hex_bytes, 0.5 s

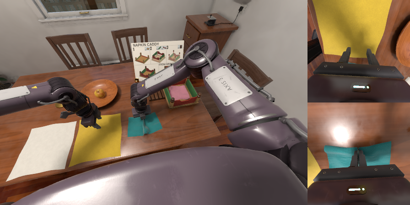R -74 653 308, -1 100 0, 97 1 26, 3. L -316 556 234, 1 100 0, -20 0 98, 50. Base. Head -12 56. Camera 667, 0 83 56, 100 0 0

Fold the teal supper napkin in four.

80A7FB7A2800800800A6E8008008008008008008C6800800800800800
